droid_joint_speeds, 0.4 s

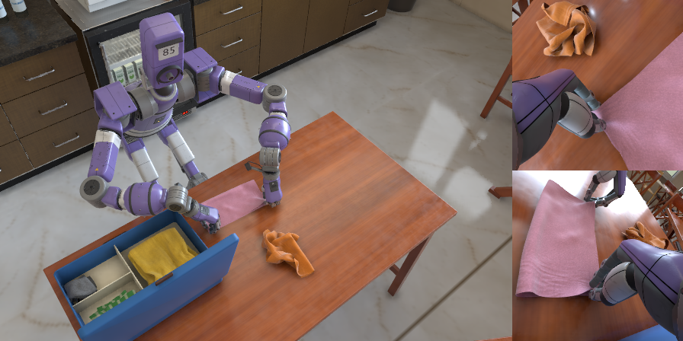R joints 102 45 -66 99 79 -64 -10, 566 -108 18, -2 -3 -100, 53 84 -4, 3, tips 15 39 125, 21 56 126, 4 56 126, -13 56 122. L joints 125 36 -94 84 81 -72 33, 597 141 20, -36 10 -93, -89 26 37, 2, tips 14 -37 124, 21 -55 126, 4 -53 125, -13 -57 122. Torso joints 264. Base. Camera 1401 -586 1486, -49 41 -77, 61 79 3

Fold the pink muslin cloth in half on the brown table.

[0.01, 0.04, 0.02, 0.04, 0.02, -0.02, 0.00, 0.75, 0.000, -0.008, -0.001, 0.000, 0.006, -0.003, 0.000, 0.007, -0.002, 0.000, 0.006, -0.001, 0.01, -0.04, 0.02, -0.07, 0.02, -0.02, -0.04, 0.76, 0.000, 0.004, 0.000, 0.000, -0.012, -0.001, 0.000, -0.016, -0.002, -0.001, -0.003, -0.003, 0.000, 0.000, 0.000, 0.000]
